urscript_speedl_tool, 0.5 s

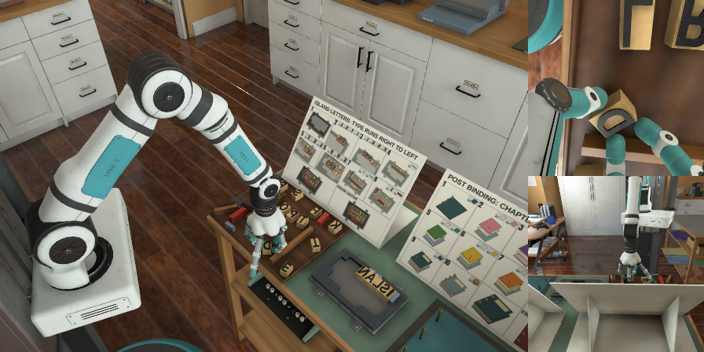R -40 1027 809, 0 100 0, 100 0 -5, 35, tips 0 -26 147, 113 -36 129, 15 20 147, -15 20 147, -113 -37 129. Base. Camera 1057, -3 68 73, 100 5 0

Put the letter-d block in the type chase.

speedl(in_tool([0.000, 0.000, 0.000, 0.00, 0.00, 0.00]), a=5)
rq_move(237)
set_thumb([0.000, 0.015, -0.003])
set_index([0.000, 0.000, 0.000])
set_middle([-0.006, -0.009, -0.001])
set_ring([0.006, -0.010, -0.001])
set_little([0.000, 0.000, 0.000])
set_base([0.000, 0.000, 0.000])
